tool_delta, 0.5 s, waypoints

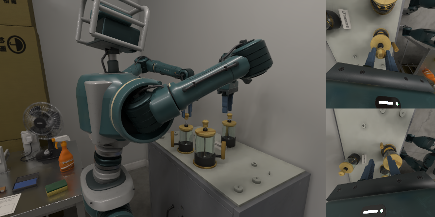R 276 205 817, 0 100 0, -65 0 -76, 37. L 117 270 973, 0 100 0, -95 0 -31, 26. Base. Camera 487, -1 23 97, 100 2 0

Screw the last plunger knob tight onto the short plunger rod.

R500499500 L497500513500514500474 B500500500
